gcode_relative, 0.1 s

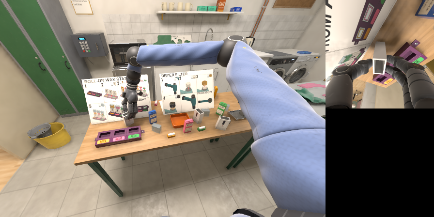R 693 135 87, -19 30 -93, -85 -53 -1, 29, tips 0 -28 177, 15 24 179, -15 24 179. Base. Head -8 39. Camera 142 -16 559, 77 -11 -63, -15 -99 0

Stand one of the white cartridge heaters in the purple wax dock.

G91 G1 X0.0 Y0.0 Z0.0 A0.0 B0.0 C0.0 S12.3
M100 (thumb) 0.0 6.0 -2.0
M100 (index) 0.0 -4.3 -0.9
M100 (middle) 0.0 -4.9 -1.2
